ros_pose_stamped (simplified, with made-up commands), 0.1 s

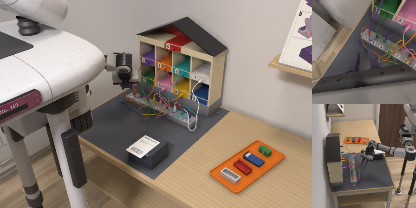R 685 210 142, 43 41 -81, 70 -71 1, 26. Base. Camera -218 -740 865, 64 55 -53, 64 -77 -2
pose: {position: {x: 0.6854, y: 0.2098, z: 0.1419}, orientation: {x: -0.879, y: -0.361, z: -0.289, w: 0.115}}
gripper: {position: 0.0261}
base: {forward: 0.0000, left: 0.0000, turn_left: 0.000}

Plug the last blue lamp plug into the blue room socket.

pose: {position: {x: 0.6796, y: 0.2363, z: 0.1013}, orientation: {x: -0.851, y: -0.430, z: -0.269, w: 0.134}}
